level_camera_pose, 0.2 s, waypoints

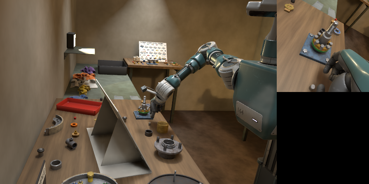R 112 502 1194, -15 99 -1, -1 1 100, 14, tips 17 27 107, 17 67 108, 7 44 74, -10 40 66, -21 39 59. Base. Camera 555, 2 29 96, 100 -8 0
R528626548485599499499501600014t500500500i500500500m500500500r500500500l500500500 B500500500

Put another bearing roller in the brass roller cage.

R528631546485599499500501600014 B500501500
